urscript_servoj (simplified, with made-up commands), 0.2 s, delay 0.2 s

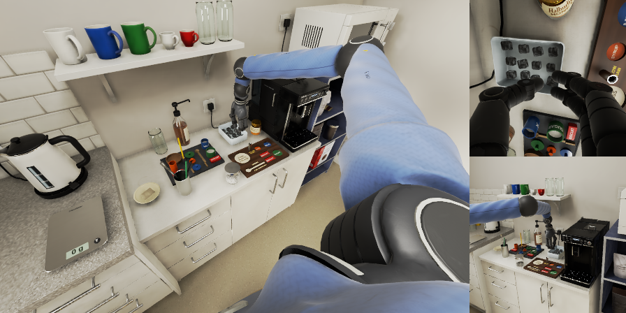R joints 101 57 -115 83 -66 1 -63, 864 -578 110, 18 -3 -98, -98 1 -18, 12, tips 0 -18 174, 15 16 176, -15 16 176. Torso joints 723. Base. Head -34 44. Camera 125 -56 743, 59 -41 -69, -57 -82 0
servoj([1.7591, 0.9972, -2.0114, 1.4475, -1.1508, 0.0162, -1.1025])
rq_move(236)
set_thumb([0.000, -0.018, 0.174])
set_index([0.015, 0.016, 0.176])
set_middle([-0.015, 0.016, 0.176])
set_torso([0.723])
set_base([0.000, 0.000, 0.0000])
set_head([-0.6012, 0.7602])

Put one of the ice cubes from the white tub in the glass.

servoj([1.6942, 0.8300, -2.0111, 1.2170, -1.2004, 0.1369, -1.1496])
rq_move(214)
set_thumb([0.000, -0.025, 0.176])
set_index([0.015, 0.022, 0.178])
set_middle([-0.015, 0.023, 0.178])
set_base([0.000, 0.000, -0.0002])
set_head([-0.5996, 0.7593])
